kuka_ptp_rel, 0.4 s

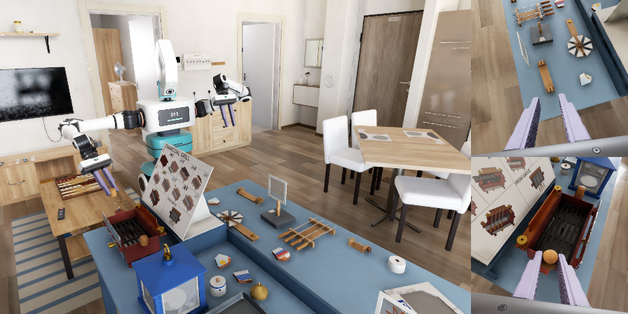R joints 87 94 -88 97 -77 51 -20, 510 -502 197, 62 21 -76, 31 -95 -1, 27. L joints 115 46 -77 112 -85 97 58, 471 174 381, 45 -7 -89, -15 -99 0, 34. Torso joints 390. Base. Camera 1775 -787 780, -75 57 -34, 61 79 -1

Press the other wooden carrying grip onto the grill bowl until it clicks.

R: PTP_REL {A1 -2.84, A2 -1.35, A3 -2.29, A4 -4.03, A5 2.99, A6 -5.31, A7 -5.09}
R: GRIP(0.4)
